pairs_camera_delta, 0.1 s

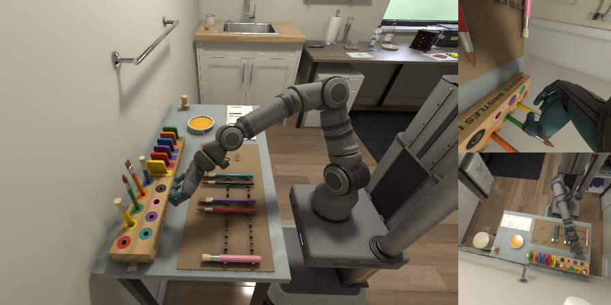R -158 107 571, -84 33 44, -8 72 -69, 9, tips 14 24 90, 14 55 92, 5 36 62. Base. Camera 577, 1 -75 -66

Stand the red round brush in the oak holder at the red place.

position x=+29 y=+2 z=+6 rotation rx=+1.7 ry=+8.6 rz=-7.4 grip=+1 thumb thumb_x=+0 thumb_y=+0 thumb_z=+0 index index_x=+0 index_y=-1 index_z=+0 middle middle_x=+0 middle_y=+0 middle_z=+0
